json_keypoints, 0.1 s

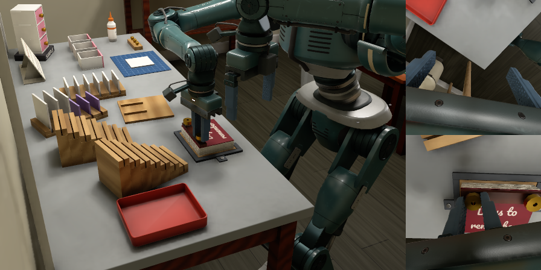R 408 -52 861, 0 -1 -100, 6 -100 1, 23. L 432 158 1041, 0 1 -100, -98 -22 -1, 110. Base. Camera 1005 795 1464, -50 -70 -51, -82 58 0
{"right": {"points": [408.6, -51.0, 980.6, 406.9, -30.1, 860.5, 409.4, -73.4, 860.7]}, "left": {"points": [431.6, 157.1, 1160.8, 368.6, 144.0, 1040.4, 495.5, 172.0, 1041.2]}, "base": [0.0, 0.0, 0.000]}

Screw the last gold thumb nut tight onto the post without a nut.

{"right": {"points": [408.1, -50.6, 979.7, 416.5, -36.7, 859.6, 401.6, -67.7, 859.9]}, "left": {"points": [431.9, 157.0, 1160.7, 368.9, 143.9, 1040.3, 495.8, 171.9, 1041.0]}}
